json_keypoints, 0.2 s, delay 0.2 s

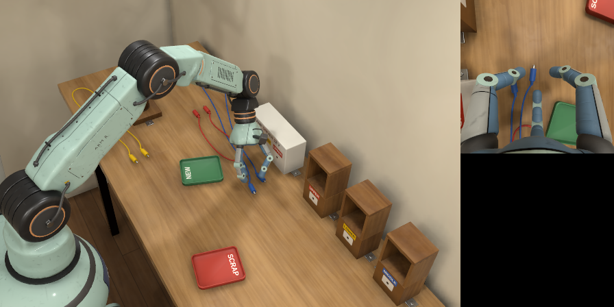R 531 21 56, -18 -49 -85, -87 48 -10, 47, tips 0 -31 146, 27 16 147, -28 16 146. Base. Camera -18 -844 1155, 35 62 -71, 87 -49 -1
{"arm": {"points": [552.6, 80.0, 158.1, 560.5, 5.2, 58.8, 502.4, 37.2, 52.4], "thumb": [0.0, -30.7, 146.4], "index": [27.4, 15.7, 146.6], "middle": [-27.5, 15.7, 146.1]}, "base": [0.0, 0.0, 0.000]}

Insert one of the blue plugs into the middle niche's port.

{"arm": {"points": [543.2, 83.6, 137.6, 550.3, 12.9, 37.2, 501.8, 35.8, 32.1], "thumb": [0.0, -23.7, 146.4], "index": [21.0, 11.4, 146.6], "middle": [-23.4, 13.1, 146.1]}, "base": [-0.1, 0.1, 0.000]}
